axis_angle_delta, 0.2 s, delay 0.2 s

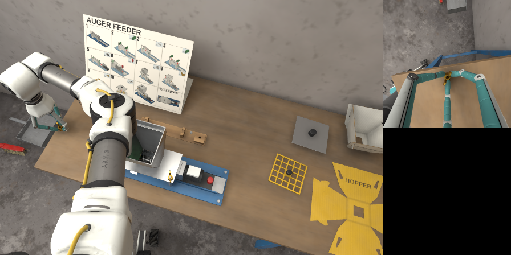R 556 120 21, 0 0 -100, 52 -85 0, 14, tips 0 -13 199, 11 7 200, -12 8 200. Base. Camera 72 -327 933, 46 -6 -89, -5 -100 4

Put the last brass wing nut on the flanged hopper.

position: -3.4 -8.5 6.7; rotation: -0.01 0.00 1.00 24.6; gripper: 0.0; thumb: 0.0 1.0 -0.3; index: -1.0 -0.7 -0.4; middle: 1.1 -0.8 -0.4
base: 0.0 0.0 0.0
